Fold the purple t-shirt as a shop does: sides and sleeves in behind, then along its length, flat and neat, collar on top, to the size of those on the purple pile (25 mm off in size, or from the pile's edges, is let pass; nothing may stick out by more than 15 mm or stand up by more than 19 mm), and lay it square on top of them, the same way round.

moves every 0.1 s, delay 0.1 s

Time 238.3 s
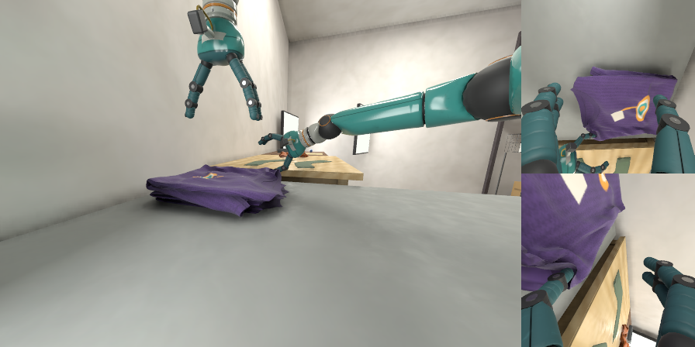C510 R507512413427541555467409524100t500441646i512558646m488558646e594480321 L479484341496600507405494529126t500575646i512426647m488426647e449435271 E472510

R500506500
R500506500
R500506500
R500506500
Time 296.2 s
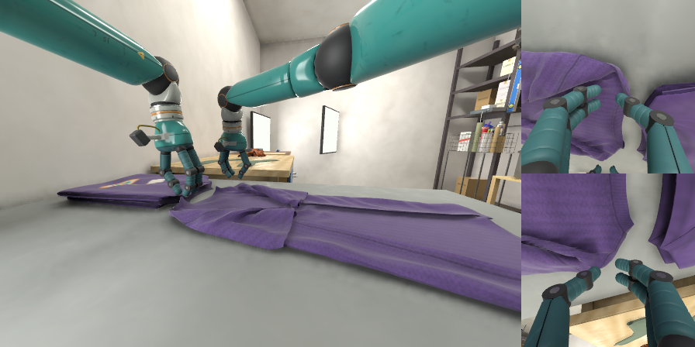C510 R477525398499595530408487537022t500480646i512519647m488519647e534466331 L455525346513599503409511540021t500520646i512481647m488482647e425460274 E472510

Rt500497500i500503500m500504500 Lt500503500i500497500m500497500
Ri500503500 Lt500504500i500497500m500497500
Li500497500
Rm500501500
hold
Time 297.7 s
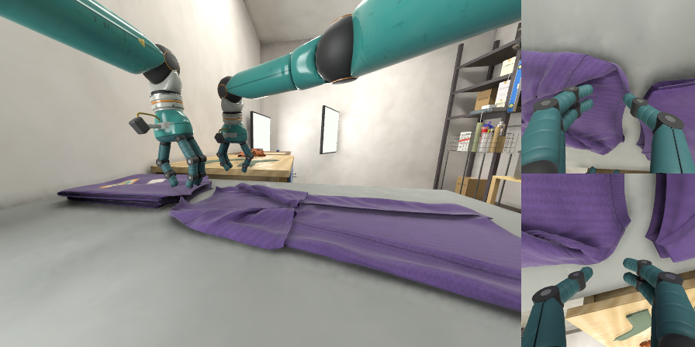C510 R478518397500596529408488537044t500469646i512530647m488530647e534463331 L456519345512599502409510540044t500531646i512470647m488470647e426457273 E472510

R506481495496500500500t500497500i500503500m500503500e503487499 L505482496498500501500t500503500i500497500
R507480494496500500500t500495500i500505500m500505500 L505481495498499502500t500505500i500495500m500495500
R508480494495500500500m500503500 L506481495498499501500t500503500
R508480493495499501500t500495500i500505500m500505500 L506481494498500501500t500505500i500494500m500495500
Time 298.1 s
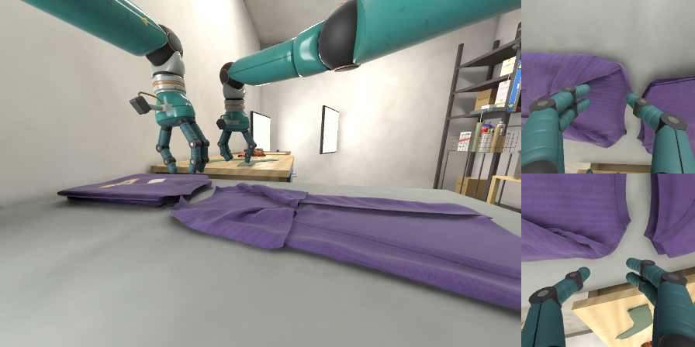C510 R481510395500597524408491538053t500465646i512534647m488534647e536457331 L458511344511599499408510539053t500535646i512466647m488466647e428453273 E472510

R509481493496499501500 L507482493498500501500i500496500
R510481491496500500500t500495500i500505500m500505500 L509482493498500501500t500505500i500495500m500495500
R511481491495500500500 L508483493498499501500
R511482490495499500500t500495500i500505500m500505500 L509483492498500502500t500505500i500495500m500495500
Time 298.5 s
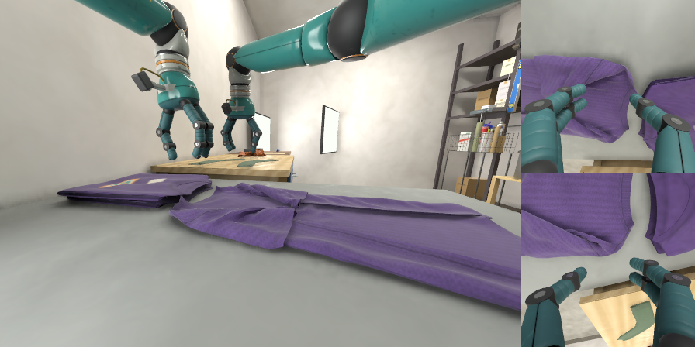C510 R485502391499598518408492538062t500460646i512539647m488539647e539453330 L460503341509600497408510538062t500540646i512461647m488461647e430448273 E472510

R513482490496499500500i500504500 L509483491498500502500
R514483489496500500500t500495500i500505500m500505500 L511483490498500501500t500505500i500495500m500495500
R514483488495500501500i500504500m500504500 L511483490498499501500i500496500
R514484487495500501500t500495500i500505500m500505500 L511483489498499501500t500505500i500495500m500495500
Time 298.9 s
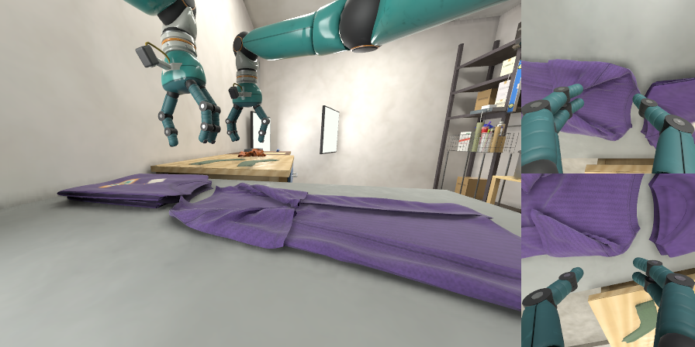C510 R491493386498599511407495537074t500454646i512545647m488544647e546449330 L465495336507600494408509538073t500546646i512455647m488456647e432442272 E472510

R515485487495500500500i500504500m500504500 L512484489498500501500t500504500i500496500m500496500
R516485487495499500500t500495500i500505500m500505500e516490497 L512485488498500501500t500505500i500495500m500495500
R517485486496499500500 L513485487497500501500
R518486485496500501500t500495500i500505500m500505500 L514485487498500501500t500505500i500495500m500495500
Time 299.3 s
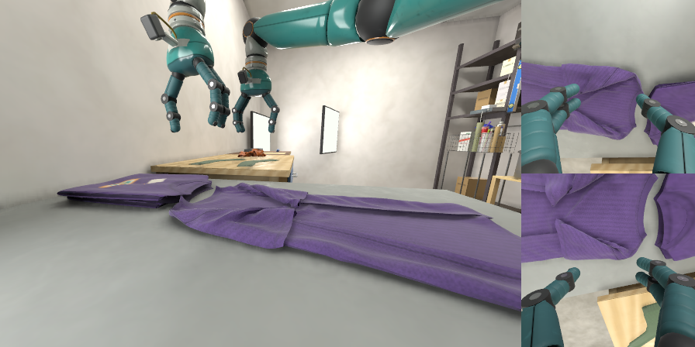C510 R496487381498600505407496537082t500450646i512549647m488549647e552447330 L470489332505599492407508537082t500550646i512451647m488451647e434439271 E472510

R519488484495500501500 L515487486498500501500
R520488484495500500500t500495500i500505500m500505500 L515486485498499501500t500505500i500495500m500495500
R520489483495499500500t500497500 L515487485498499501500t500503500i500497500
R519490483495499500500t500496500i500505500m500505500 L514488486498500501500t500504499i500495499m500495499
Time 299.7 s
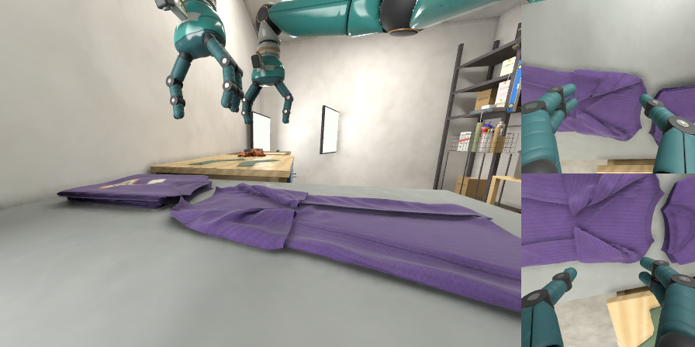C510 R505482373497600498407498537093t500444646i512554647m488554647e563444328 L477482325504599488407508536093t500556646i512446647m488446647e436434269 E472510

R517492485496500500500 L513491487498500501500
R515493487497500500500t500495499i500505499m500505499 L512492489498500501500t500505500i500495500m500495500
R513495489497500501500 L511494490t500503500i500498500m500498500
R511496491t500495500i500505500m500505500 L508495492499500501500t500505500i500495500m500495500
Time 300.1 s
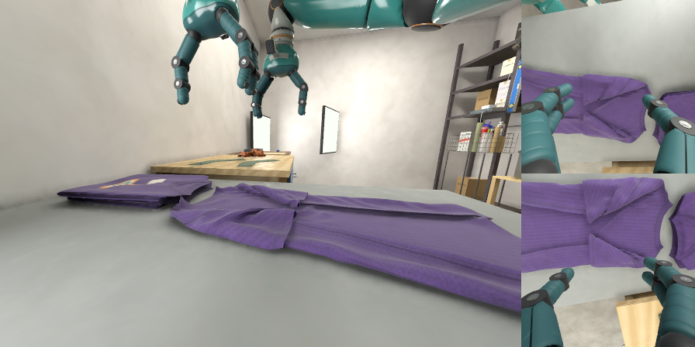C510 R512478367496600493407499536102t500440646i512559647m488559647e571444327 L482479320502599486407507536103t500560645i512441646m488441647e438431268 E472510

R509497493498500500500t500497500i500502500m500502500 L506496494t500502500i500498500m500498500
R506498495t500495500i500505500m500505500 L504497496t500505500i500495500m500495500
R503500497499500500500t500497500i500503500m500503500 L503499498
R501500499 L501500499
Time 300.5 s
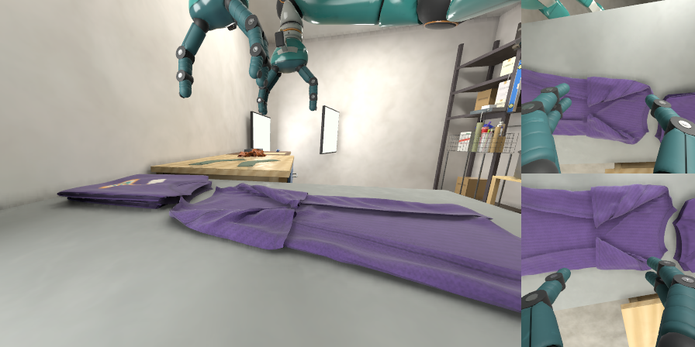C510 R516477364496600491407499536110t500436646i512563647m488563647e573444326 L484477318501599485407506536109t500564645i512437647m488438647e439430268 E472510

hold
hold
hold
R500501500500499500500t500504500i500498500m500498500
R499502501t500511502i500493502m500493502
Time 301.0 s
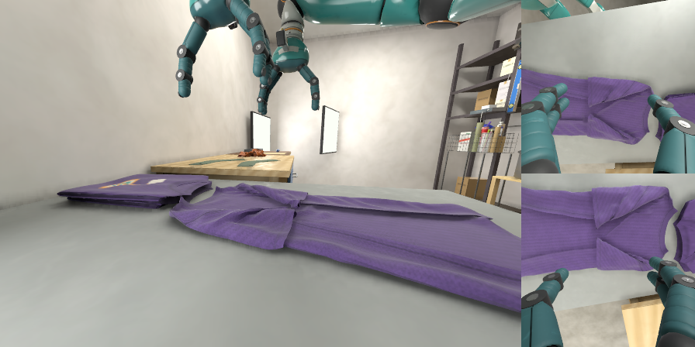C510 R516477364496599491407499536115t500433646i512565647m488565647e574444326 L485477317501599485407507536115t500567645i512435646m488435647e439430267 E472510

R499503502500498500500t500505500i500495500m500495500
R498505502500496500500t500505501i500496501m500496501
R497507503500495500500t500514501i500488501m500488501
R497508504501494500500t500500499i500497499m500497499e497500501
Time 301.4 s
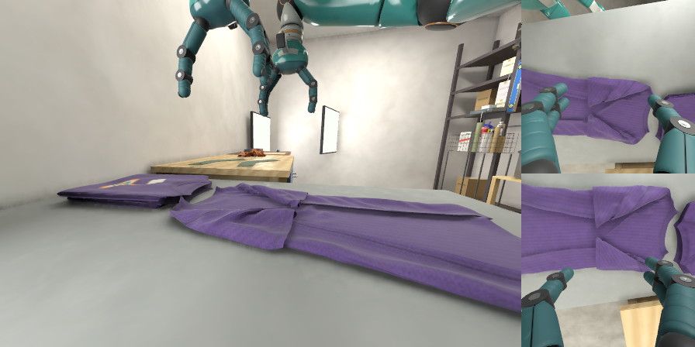C510 R516478364496599490405499533102t500441646i512560647m488560647e573444326 L485477317501599485407507536115t500567645i512435646m488435647e439430267 E472510

R497509505501493500500t500498499e498500500
R496511505501491500500t500496499i500499499m500499499
R495514506501490500500t500501499
R495515506502489500500t500504499i500495500m500495500
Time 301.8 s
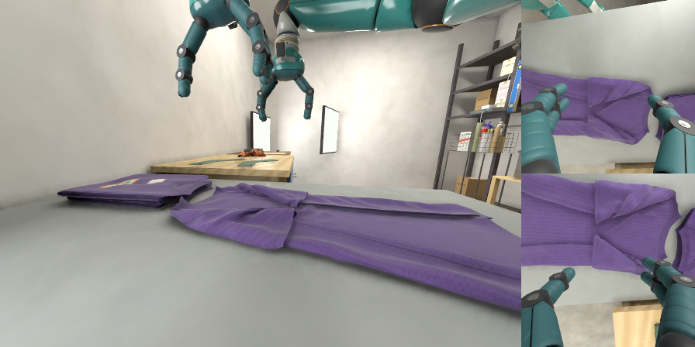C510 R514483367497600491402499520095t500443646i512555647m488555647e571446327 L485477317501599485407507536115t500567645i512435646m488435647e439430268 E472510

R494515506502489501500t500505500
R494516506501489501500t500508500i500494500m500494500
R495517506501489500500t500501500i500497500m500497500
R495516506501489500500t500501500i500495500m500495500 L500500500
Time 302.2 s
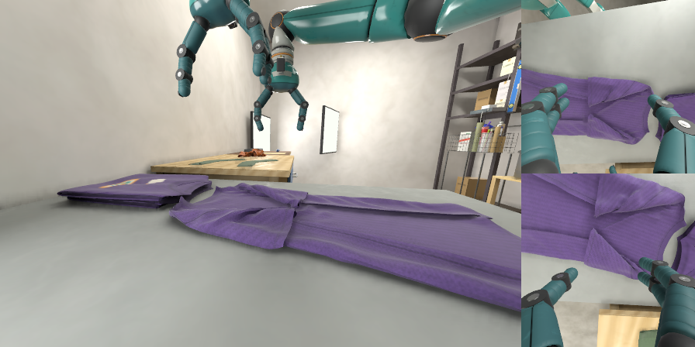C510 R511490369498600493400498504083t500450646i512549647m488550647e569449329 L485477317501599485407507536115t500567645i512435646m488435647e439430268 E472510

R494516505501489501500t500501500
R494517505502489501500t500503500i500495500m500495500
R495517505502489500500t500504500m500496500
R495517504501489500500t500504500i500495500m500495500
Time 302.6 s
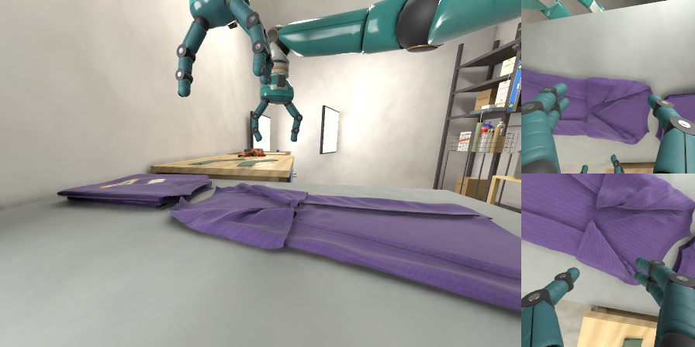C510 R509497372498600495401498488077t500451646i512545647m488545647e567452330 L485477317501599485407507536115t500567645i512435646m488435647e439430267 E472510

R495517504501489500500
R495518504502488500500t500503500i500495500m500495500
R495517504502489500500t500503500i500496500
R495517503502490499500t500507500i500495500m500495500e495504502
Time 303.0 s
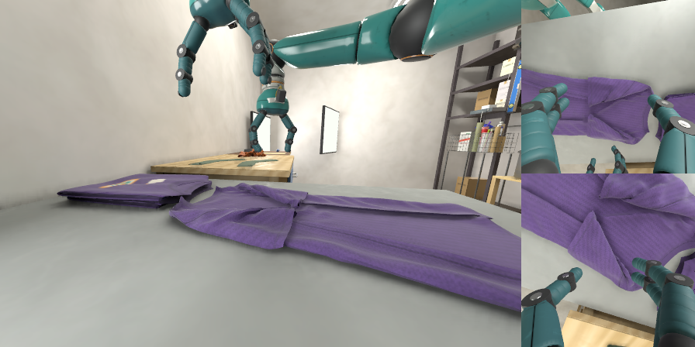C510 R507504374499600497404498471069t500455646i512540647m488540647e566456331 L485477317501599485407507536115t500567645i512435646m488435647e439430267 E472510

R495517503501490499500t500504500i500496500e495503501
R494518503501489499500t500505500i500495500m500495500 L500500500
R495519503502490499500t500505500
R495519503502490499500t500505500i500495500m500495500
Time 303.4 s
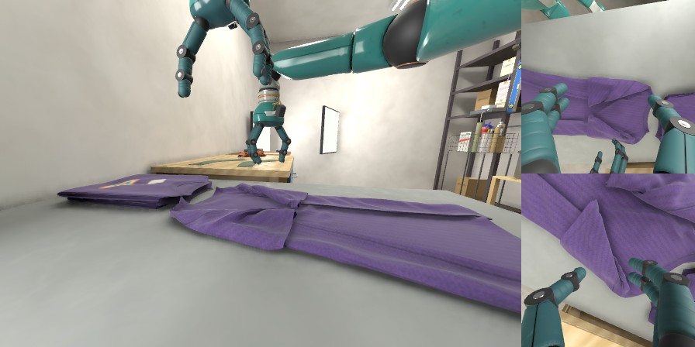C510 R505511375501600498409500458060t500460646i512536647m488536647e564457331 L485477317501599485407507536115t500567645i512435646m488435647e439430267 E472510

R494518502502489499500t500505500m500496500
R494519502502490498500t500505500
R495517502502491498500t500508499i500494499m500494499
R496516502501492499500t500502500i500499500m500499500
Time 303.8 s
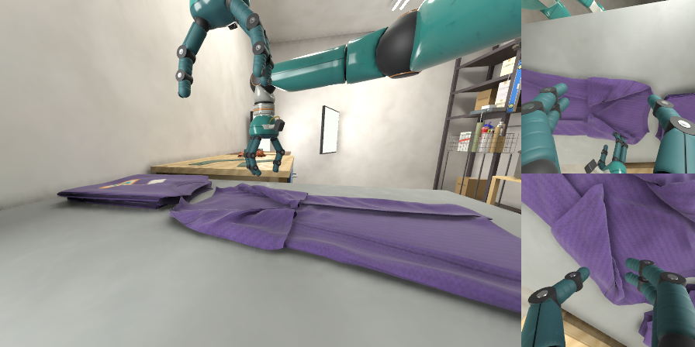C510 R502520376504600502417504444048t500466646i512532647m488532647e561462332 L485477317501599485407507536115t500567645i512435646m488435647e439430267 E472510

R497513501501493499500
R498511501501494499500
R498509501501495500500
R498508501501496500500
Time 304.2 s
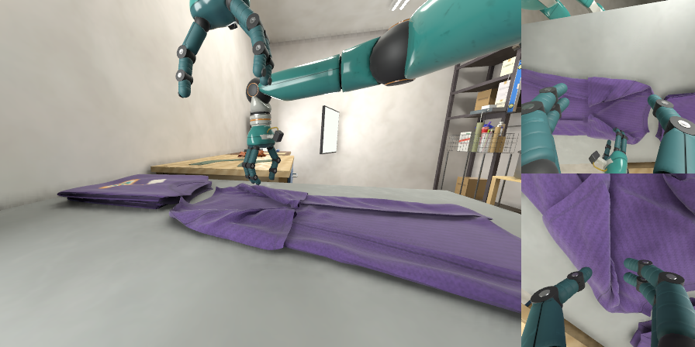C510 R501525377505600503423506436045t500468646i512530647m488530647e560464332 L485477317501599485407507536115t500567645i512435646m488435647e439430267 E472510

R498505500
R499503500500498500500
R500501500500499500500
hold
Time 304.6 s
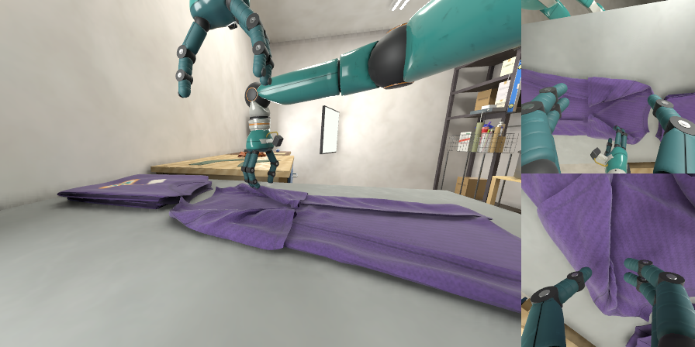C510 R501528377505600504426507433046t500468646i512530647m488530647e559465333 L485477317501599485407507536115t500567645i512435646m488435647e439430267 E472510

hold
R500501500
R500502500
R500504500
R500506501
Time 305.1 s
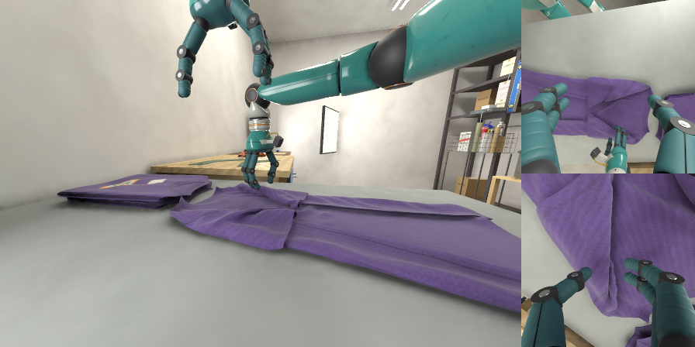C510 R501528377505600504426507433046t500468646i512530647m488530647e559465333 L485477317501599485407507536115t500567645i512435646m488435647e439430267 E472510

R499507501
R499507501
R500508501
R500508501
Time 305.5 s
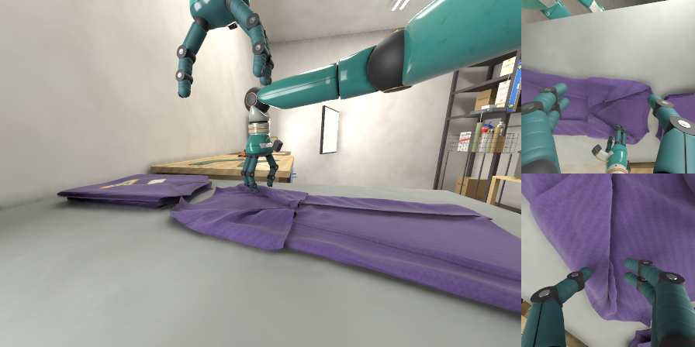C510 R500531377505600504426507433046t500468646i512530647m488530647e559467333 L485477317501599485407507536115t500567645i512435646m488435647e439430267 E472510

R500508501
R500508501
R500507501
R499506501
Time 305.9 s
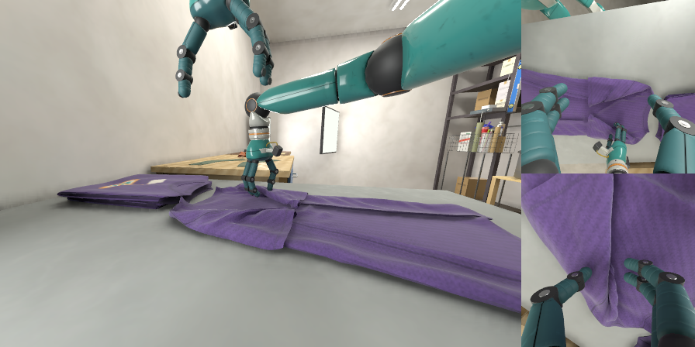C510 R500534378505600504426507433046t500468646i512530647m488530647e558468333 L485477317501599485407507536115t500567645i512435646m488435647e439430267 E472510

R499505501
Rt500501500i500499500m500499500
R501501501t500505499i500497499m500497499
R502501501t500511497i500492498m500492498e501496500
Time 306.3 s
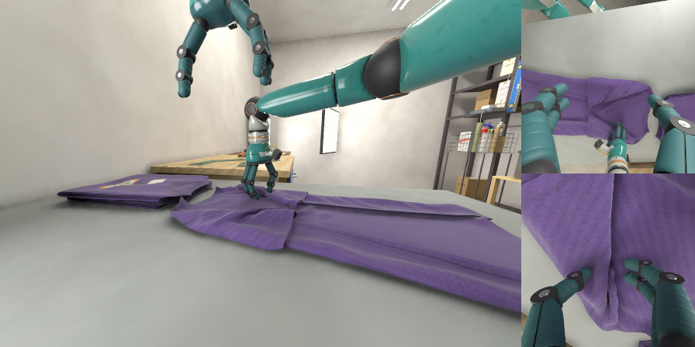C510 R500536378505600504426507433046t500468646i512530647m488530647e558469333 L485477317501599485407507536115t500567645i512435646m488435647e439430267 E472510

R502501501t500519495i500486497m500486497
R501499501t500525491i500480495m500480495
R501499502t500520492i500483495m500483495
R502500502t500510498i500490498m500490498
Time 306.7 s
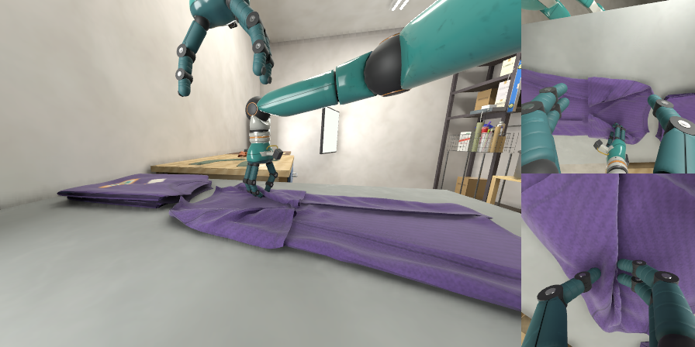C510 R501536379505600504426507433016t500485641i512518644m488518644e558468333 L485477317501599485407507536115t500567645i512435646m488435647e439430267 E472510

Rt500499503i500498501m500497501
R502500501t500497504i500501502m500500502
R502500502t500494503i500503502m500502501
Rt500491504i500506503m500505502
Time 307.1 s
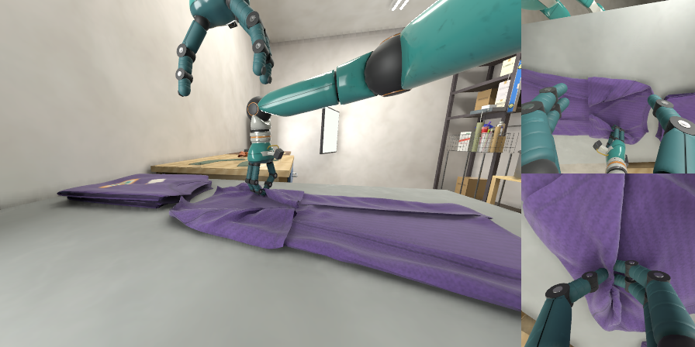C510 R502536379505600504426507433004t500491641i512511644m488512644e558468333 L485477317501599485407507536115t500567645i512435646m488435647e439430268 E472510

R501500502t500490504i500508503m500508503
R502500501t500493503i500505502m500505502
R502500501t500495502i500502501
R502500502t500498501
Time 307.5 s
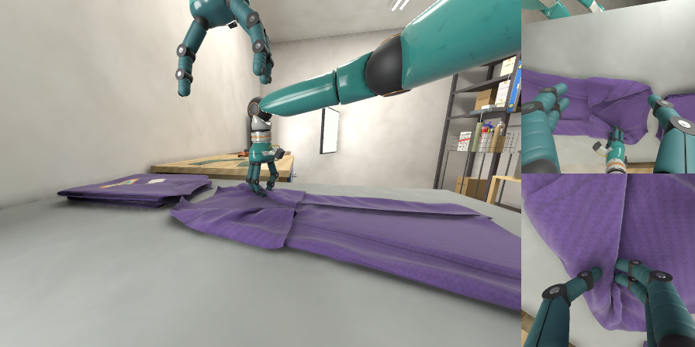C510 R502536380505600504426507433019t500482645i512518646m488518646e558468333 L485477317501599485407507536115t500567645i512435646m488435647e439430268 E472510

R502500502t500506498i500495498m500495498
Rt500515494i500489496m500489496
R501500501t500524489i500482493m500482493
R502500502t500526485i500479491m500479491
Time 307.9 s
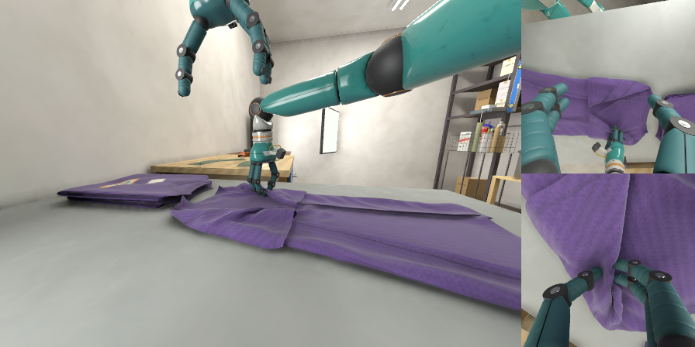C510 R503536381505600504426507433005t500490642i512512644m488512644e559468333 L485477317501599485407507536115t500567645i512435646m488435647e439430267 E472510

R502500502t500523486i500481491m500480491
R502500502
Rt500523486m500480491
Ri500482491m500479490
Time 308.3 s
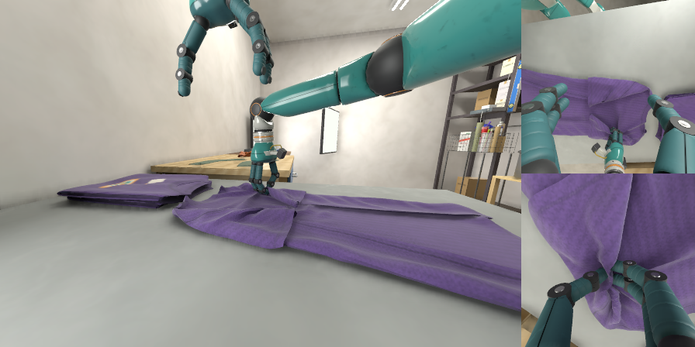C510 R503535381505600504426507433000t500492641i512508643m488510644e559468333 L485477317501599485407507536115t500567645i512435646m488435647e439430268 E472510

hold
Rt500523486
hold
Ri500481491
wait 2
R500499499
R499498499
R499496498
R499494497t500524485
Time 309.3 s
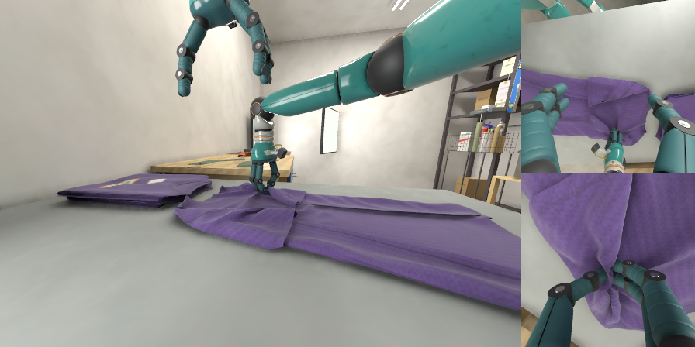C510 R503535381505600504426507433000t500492642i512508644m488510644e559468333 L485477317501599485407507536115t500567645i512435646m488435647e439430267 E472510

R499493496
R498493496
R498493497
R498493497
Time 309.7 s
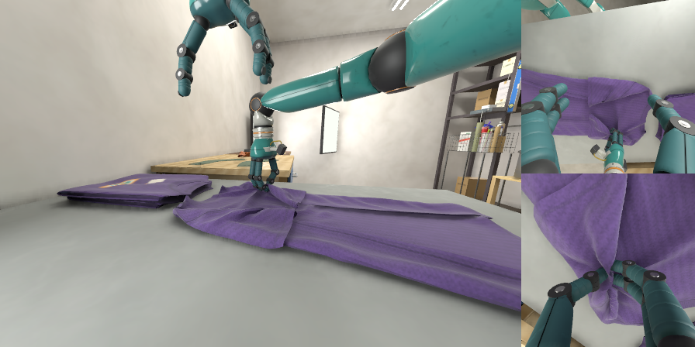C510 R503532380505600505426507433000t500492642i512508644m488510644e560466333 L485477317501599485407507536115t500567645i512435646m488435647e439430267 E472510

R499495497
R499497498
hold
hold
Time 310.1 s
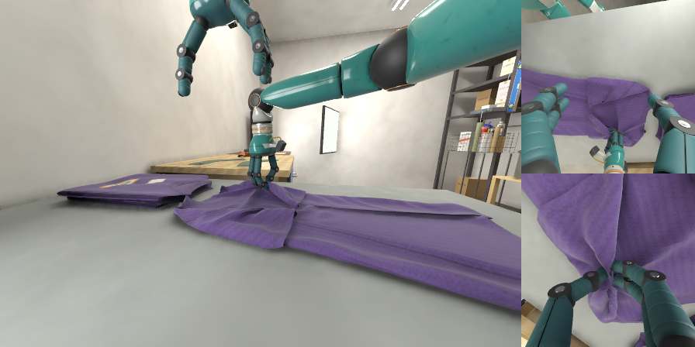C510 R503530379505600505426507433000t500492642i512508644m488510644e560465333 L485477317501599485407507536115t500567645i512435646m488435647e439430268 E472510

hold
hold
hold
hold
hold
hold
R500499500
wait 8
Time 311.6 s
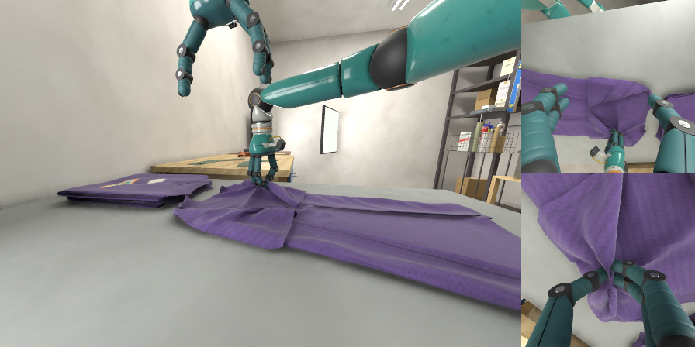C510 R502530379505600504426507433000t500492642i512508644m488510644e560465333 L485477317501599485407507536115t500567645i512435646m488435647e439430267 E472510

hold
R500500499
R499500498
R498500496500499500500
R497500495
R496501493500499500500
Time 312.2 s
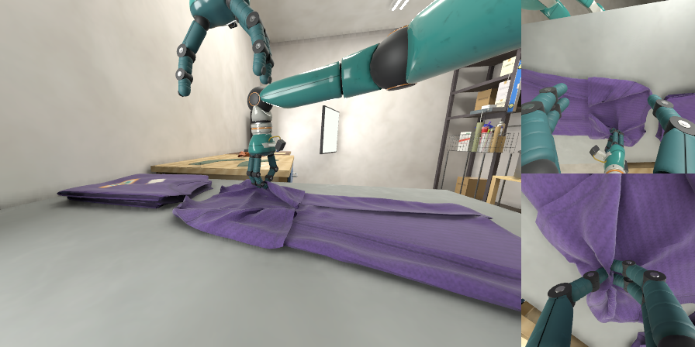C510 R502530377505600504427507432000t500492642i512508644m488510644e560465333 L485477317501599485407507536115t500567645i512435646m488435647e439430267 E472510

R496501492500499500500
R496500492500499500500
R496500492500498500500
R496500492
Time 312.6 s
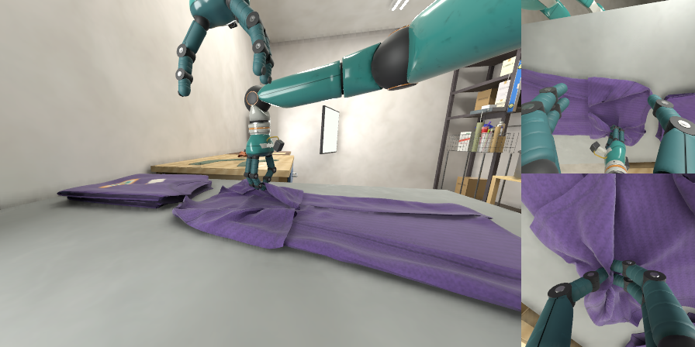C510 R500530374505600505428507431000t500492642i512508644m488510644e561465333 L485477317501599485407507536115t500567645i512435646m488435647e439430267 E472510

R496501492499499500500
R497502493499498501500
R497503493499498501500
R497504493499498501500
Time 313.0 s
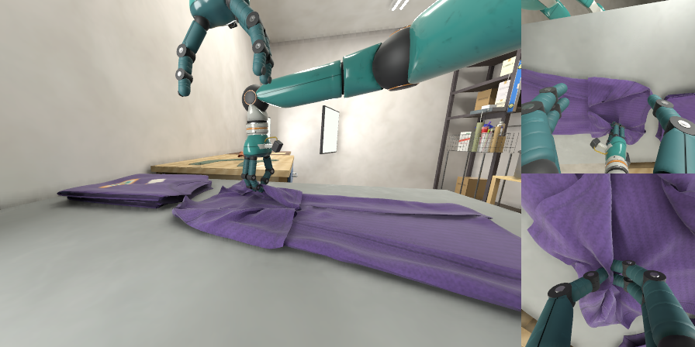C510 R499531371504600504430505429000t500492642i512508644m488510644e561466333 L485477317501599485407507536115t500567645i512435646m488435647e439430267 E472510

R497505492499498501500
R498505494499498501500
R499504496
R499503497499499500500
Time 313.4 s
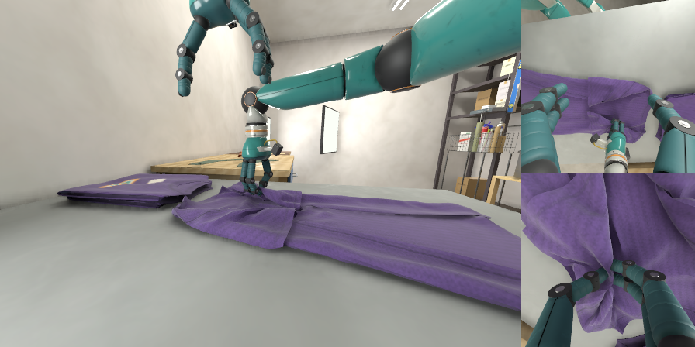C510 R498533368503600503431504428000t500493642i512508644m488510644e562466333 L485477317501599485407507536115t500567645i512435646m488435647e439430268 E472510

R499502498
hold
hold
R500500499
hold
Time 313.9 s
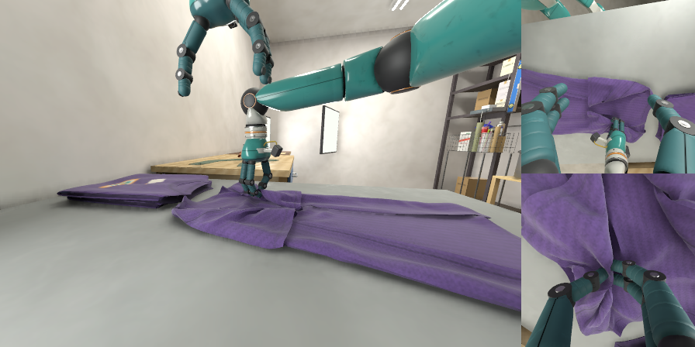C510 R497533367503600502432503427000t500493642i512508644m488510644e562467333 L485477317501599485407507536115t500567645i512435646m488435647e439430267 E472510

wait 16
Rm500478489
hold
hold
Ri500481490
hold
hold
hold
hold
hold
hold
hold
Rt500522487i500483491m500480490
R499500499t500511495i500492497m500489496
R498500498500500501500t500497501i500503501m500501500
R498499498t500488504i500510503m500508502
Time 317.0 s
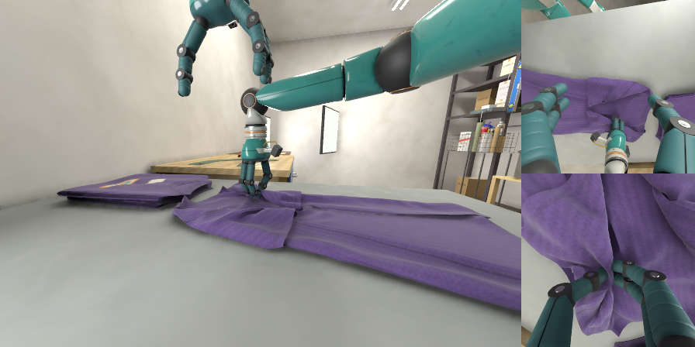C510 R497533367502600502432503427001t500492642i512509645m488510645e562467333 L485477317501599485407507536115t500567645i512435646m488435647e439430267 E472510

R498499498499500501500t500487504i500512503m500510502
R498499498t500487504i500510502
R498499498499500501500t500493501i500507501m500506501
R498498498499500501500t500497500i500503500m500503500
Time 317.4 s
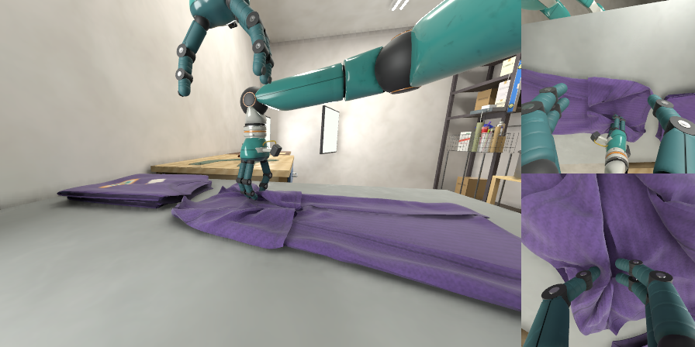C510 R496533366501600501432502427024t500479646i512519647m488519647e562467333 L485477317501599485407507536115t500567645i512435646m488435647e439430267 E472510

R498498499499500501500t500498499i500503499m500504500
R498499499499500501500
R498499498499500501500t500496500i500504500m500504500
R499498498499500501500t500497500m500503500
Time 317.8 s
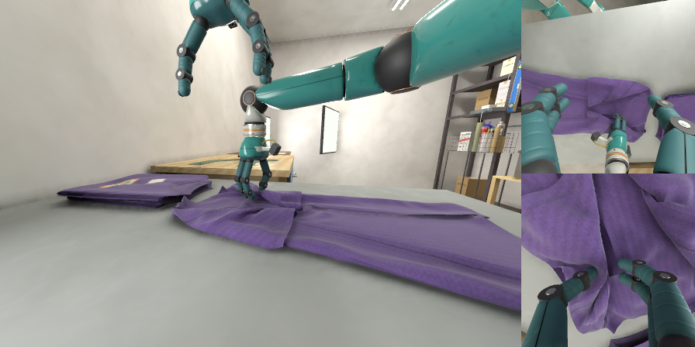C510 R495532365500600500432500427030t500476646i512522646m488523647e562467333 L485477317501599485407507536115t500567645i512435646m488435647e439430267 E472510

R499498498499500501500t500495500i500505500m500505500
R499499498498500501500t500497500m500503500
R498499498t500495500i500505500m500505500
R498498499499500501500i500504500
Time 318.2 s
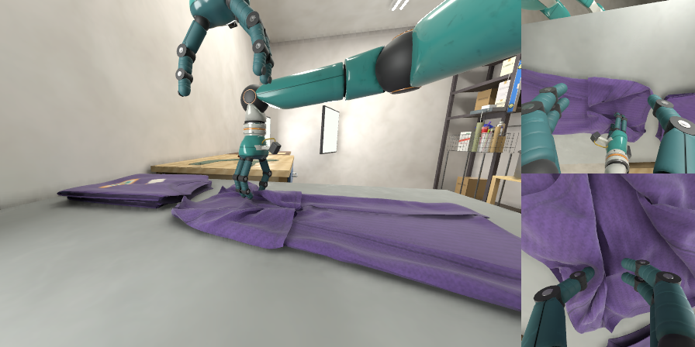C510 R495532364498600497432497427040t500471646i512528647m488528647e562467333 L485477317501599485407507536115t500567645i512435646m488435647e439430267 E472510

R499497499e502495499
R500496500t500497500i500503500m500503500
R500493500i500503500
R500490500t500497500i500504500m500504500
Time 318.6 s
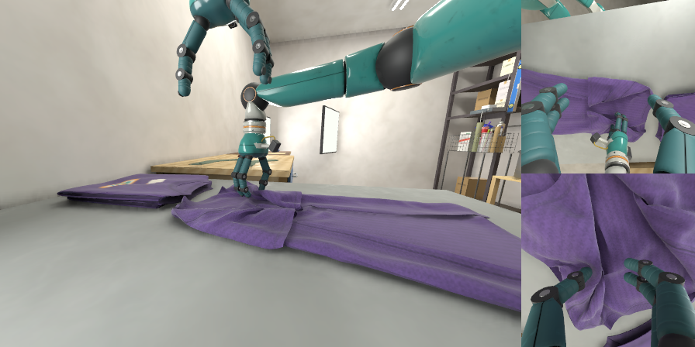C510 R494530364497600497432496427046t500468646i512531647m488531647e562466332 L485477317501599485407507536115t500567645i512435646m488435647e439430267 E472510

R500486500t500497500
R500483500t500497500i500503500m500504500
R500480500500499500500t500496500i500504500m500504500
R500479500500498500500
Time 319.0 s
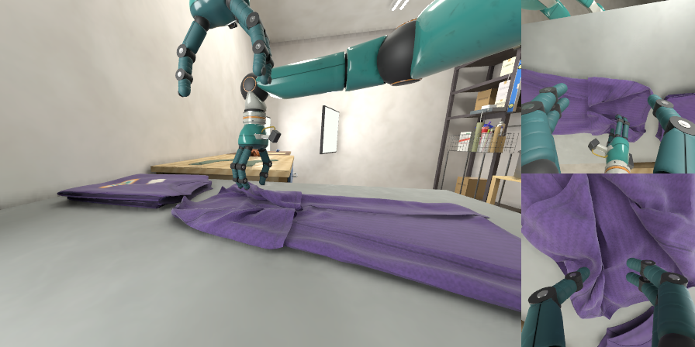C510 R494523364497600497432496427054t500464646i512535647m488535647e562462332 L485477317501599485407507536115t500567645i512435646m488435647e439430267 E472510

R501480500500496500500t500496500i500504500m500504500
R504480500500495500500t500496500i500504500
R506480500501495500500t500496500i500504500m500504500
R508481499501495499500t500496500i500504500m500504500
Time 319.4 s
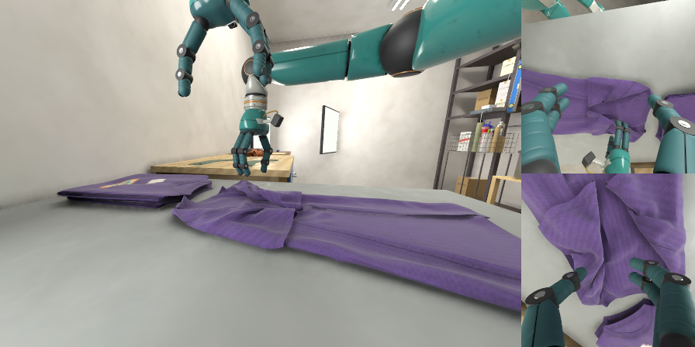C510 R495515364497600497436496423062t500460646i512539647m488538647e563460332 L485477317501599485407507536115t500567645i512435646m488435647e439430267 E472510

R509481499500495499500t500496500i500504500m500504500
R512482499500494499500t500496500i500504500m500504500e508489497
R514482499500494500500t500496500i500504500m500504500
R516483499500495500500t500496500i500504500m500504500
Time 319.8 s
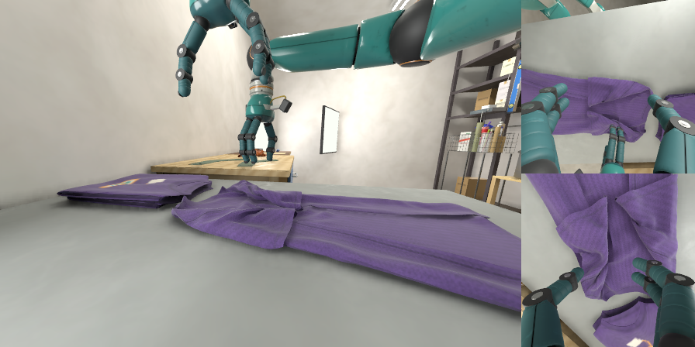C510 R500507364499600498443498418070t500456646i512543647m488543647e566456331 L485477317501599485407507536115t500567645i512435646m488435647e439430267 E472510

R517484499501495500500t500496500i500504500m500504500
R519484499501495499500t500496500i500504500m500504500
R521484498500495499500i500504500m500504500
R522486498500494500500t500496500i500504500m500504500
